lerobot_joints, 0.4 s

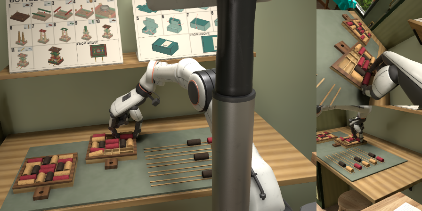R joints -5 39 65 19 71 -113, 780 180 52, 21 -3 -98, 19 98 1, 30, tips 21 31 176, 21 102 178, 9 64 89, -15 61 80, -31 59 72. Torso joints 425. Base. Camera -401 340 629, 90 -23 -36, -27 -96 -6
{"j1.pos": -4.5, "j2.pos": 38.6, "j3.pos": 64.7, "j4.pos": 19.4, "j5.pos": 70.5, "j6.pos": -113.1, "grip.pos": 22, "thumb_x.pos": 21.1, "thumb_y.pos": 31.3, "thumb_z.pos": 176.3, "index_x.pos": 21.3, "index_y.pos": 102.1, "index_z.pos": 177.6, "middle_x.pos": 9.1, "middle_y.pos": 63.9, "middle_z.pos": 89.4, "ring_x.pos": -14.6, "ring_y.pos": 61.3, "ring_z.pos": 79.5, "little_x.pos": -31.4, "little_y.pos": 59.0, "little_z.pos": 72.5, "t1.pos": 425.2, "forward.pos": 0.0, "left.pos": 0.0, "turn_left.pos": 0.0}

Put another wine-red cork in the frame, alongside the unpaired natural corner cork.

{"j1.pos": -4.6, "j2.pos": 38.3, "j3.pos": 63.5, "j4.pos": 18.4, "j5.pos": 72.0, "j6.pos": -112.4, "grip.pos": 31, "thumb_x.pos": 21.1, "thumb_y.pos": 21.6, "thumb_z.pos": 176.2, "index_x.pos": 21.3, "index_y.pos": 109.1, "index_z.pos": 177.8, "middle_x.pos": 9.1, "middle_y.pos": 63.0, "middle_z.pos": 97.4, "ring_x.pos": -14.6, "ring_y.pos": 61.3, "ring_z.pos": 84.5, "little_x.pos": -31.4, "little_y.pos": 59.0, "little_z.pos": 76.5, "t1.pos": 425.2, "forward.pos": 0.0, "left.pos": 0.1, "turn_left.pos": 0.0}
